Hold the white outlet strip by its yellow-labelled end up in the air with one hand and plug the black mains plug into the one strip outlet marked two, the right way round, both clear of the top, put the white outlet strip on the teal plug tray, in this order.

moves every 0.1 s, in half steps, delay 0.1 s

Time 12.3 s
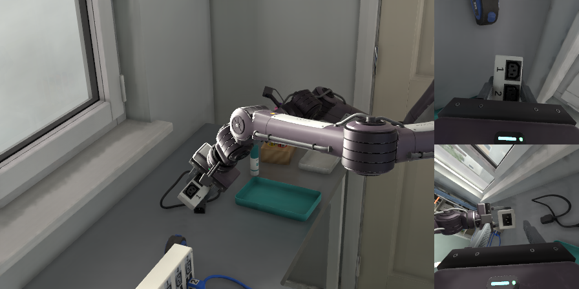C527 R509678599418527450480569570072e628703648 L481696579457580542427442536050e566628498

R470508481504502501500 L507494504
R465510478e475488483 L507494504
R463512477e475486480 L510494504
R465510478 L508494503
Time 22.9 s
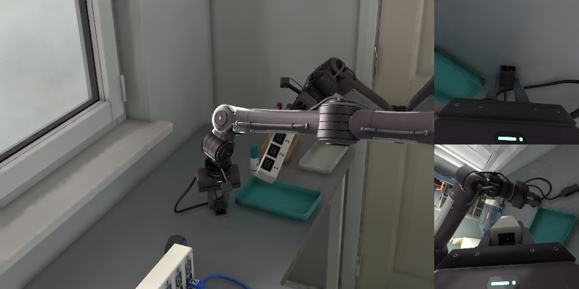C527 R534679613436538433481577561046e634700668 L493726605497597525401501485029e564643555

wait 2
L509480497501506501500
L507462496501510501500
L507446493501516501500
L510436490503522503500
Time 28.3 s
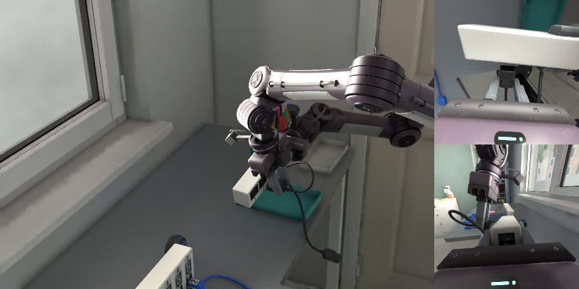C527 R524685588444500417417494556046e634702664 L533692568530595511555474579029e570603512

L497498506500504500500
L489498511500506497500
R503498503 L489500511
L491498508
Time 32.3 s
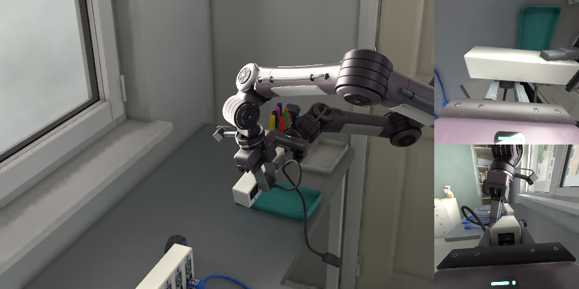C527 R524685588444500417417493556046e634701665 L526692573531595510557473578029e567604523

hold
L503498500500500500500
hold
hold
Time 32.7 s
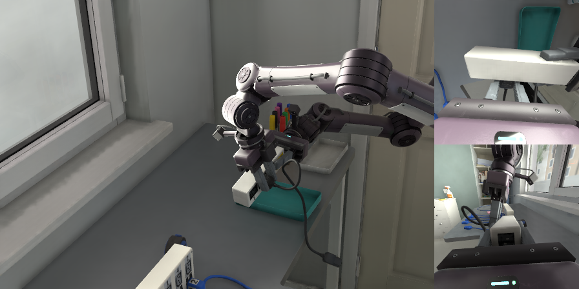C527 R524685589444500417418493556045e635701665 L525691573531595510557473577029e567604524

hold
L503498500500500500500
hold
hold
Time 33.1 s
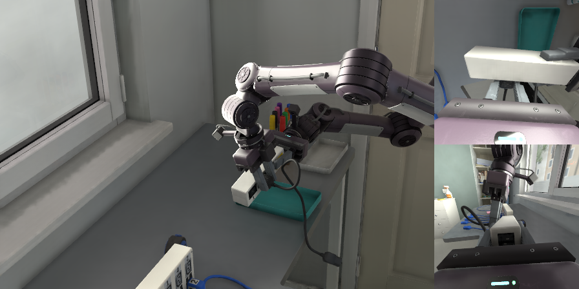C527 R524685589443500418418493557045e635701665 L525691573530595510558473577029e567604524

hold
hold
L503498500500500500500
hold
hold
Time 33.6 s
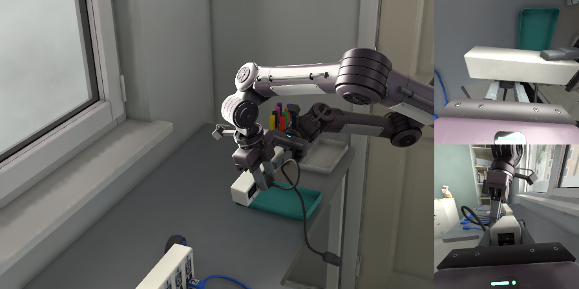C527 R524685589443500418418493557045e635702665 L525691574530595510558473577029e567604524

hold
R501496501 L510500496499498499521
R503498500500500500500 L514500492497498497500
R503496497500500500500 L513500493
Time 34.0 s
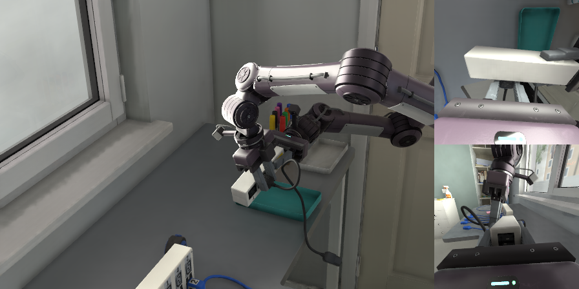C527 R524685589443500418418493557045e635702665 L525691573531595510558473577029e567604524

R501496499499500501500
R506498497499498501500 L504498499500500500500
L503496500
R503496500499500499500 L501490499
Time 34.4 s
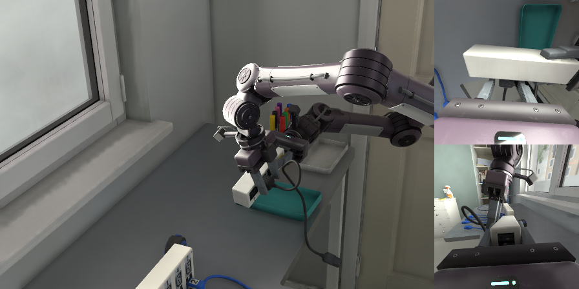C527 R524685588444500417417493556045e634701665 L526692573531595509557473577050e567604524

R501494499497500497500 L499482496500498497500
R499494499496498493500 L493468493499498493500
R497494497494498486500 L487454490497500491504
R494494497492498480500 L482450487500502500500
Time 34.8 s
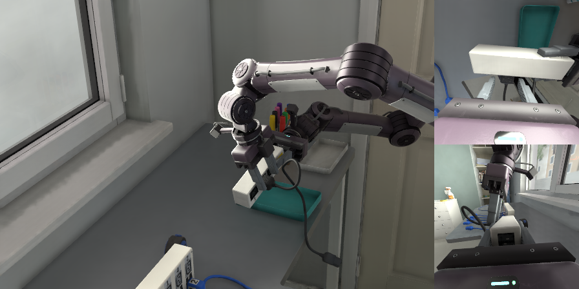C527 R524685588445502417417498555045e634701665 L525686571535593509556472578050e568602527

R493492496490496476500 L479456481506506509508
R493492493489496472500 L478472469506514514500
R490490493489496469500 L475488460503520517512
R490492493488496467500 L474496459501526516500
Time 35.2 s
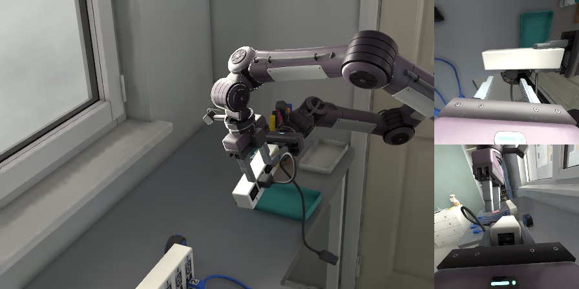C527 R522684587448507415417519552045e629699664 L519679566529595509563474573062e571598529

R489492494486496466500 L475500457503528514504
R489490494486496466500 L478502457504528516500e497508469
R490488493488494467500 L483500457508528520504
R492490491489494466500e462476481 L488498459513528521500
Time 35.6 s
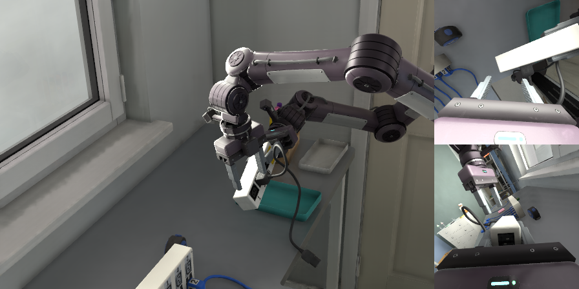C527 R519682585454512412424545546045e622695662 L513679557519598507580481557070e571597523

R492490491488496465500 L489496463515526521500e512508424
R492490491488496467500 L492498469517524523500e512520418
R490490496488496470500 L496502479518524521505e514532417
R492490497488496470500 L502504490520524523500e514542420
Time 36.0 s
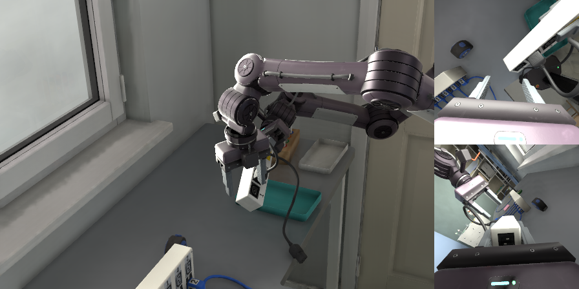C527 R516681583461516409436567539045e615691658 L510679549504598517592490538075e575598505

R493490496489496469500 L507504499520522523500e515552421
R494490494490496470500 L511504506522520523500e518556427
R494488494490496473500 L513504507524520521504e523554432
R494490497489496472500e472464497 L517502509524520521500
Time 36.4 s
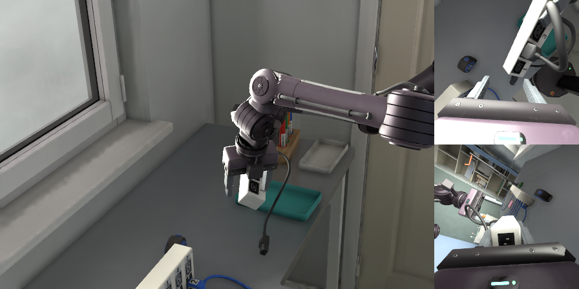C527 R514680582468517407453582532045e609685656 L511680549491594533598502521079e580609486

R493490496489498472500e473462504 L518498510524518521500
R494492497489498474500e474462505 L518494510524516521500
R496490499492496477500e476460501 L518494507522514517500
R497492500493498482500e479470496 L515494507518512513500
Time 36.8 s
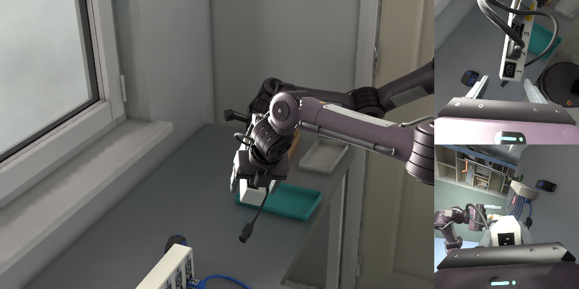C527 R512678581474516405470592524045e604678656 L514680550482584551598515509079e588619472

R499492499494498489500 L511494506513508510500
R501496499496500493500
L506498503503502503500
hold
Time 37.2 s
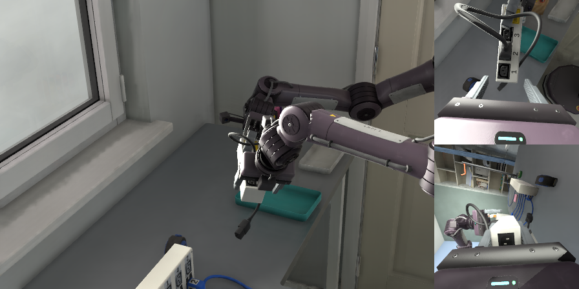C527 R511678580476516404478595522045e601674656 L515679551480579558598520506079e592624467

L503498500500500500500
hold
hold
hold
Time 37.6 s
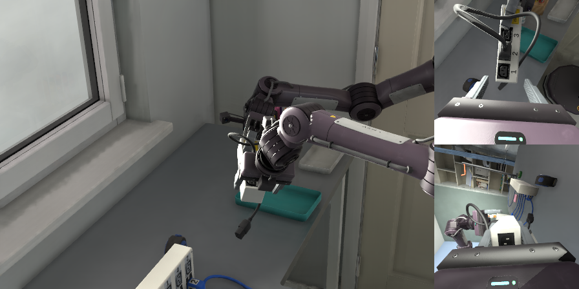C527 R511678580476516404478595522045e601674656 L515680551480579558598521505079e593624467

hold
hold
hold
hold
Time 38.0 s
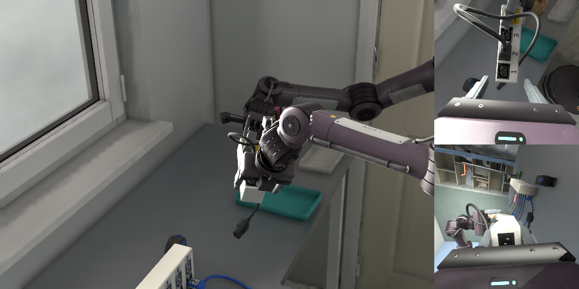C527 R511678580476516404478595522045e601674656 L515680551480579558598521506079e593624467

hold
hold
hold
hold
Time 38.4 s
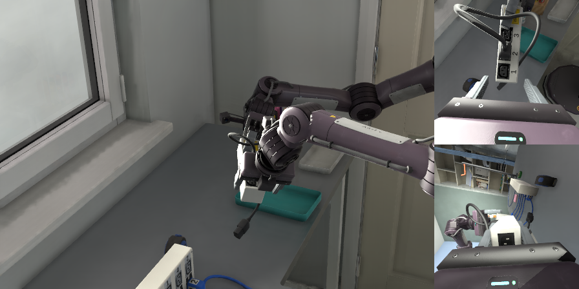C527 R511678580476516404478595522045e601674656 L515680551480579558598521505079e593624467

L503502503500500500479
L501508507
L498514510
L497518511
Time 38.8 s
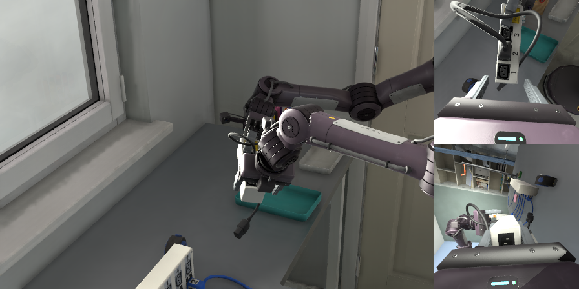C527 R511678580476516404478595522045e601674656 L515681552480579558598520505072e592624467

L498520513501498501500
L498518516
L498516518
L498510521
